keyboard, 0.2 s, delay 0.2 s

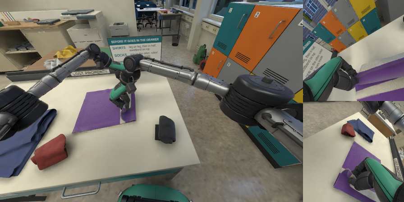R -133 367 305, 14 99 0, -98 14 -10, 0, tips 19 38 125, 21 52 126, 4 42 122, -13 46 122, -28 49 110. L -171 369 516, 3 100 2, -92 4 -39, 0, tips 17 -36 125, 21 -52 126, 6 -50 126, -13 -47 122, -28 -49 109. Base. Head 6 36. Camera 1233, -1 73 69, 100 2 0

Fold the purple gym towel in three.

R> d17 r5 w3 e1 j1 L> d16 r5 w1 k1 q1 j1 x1
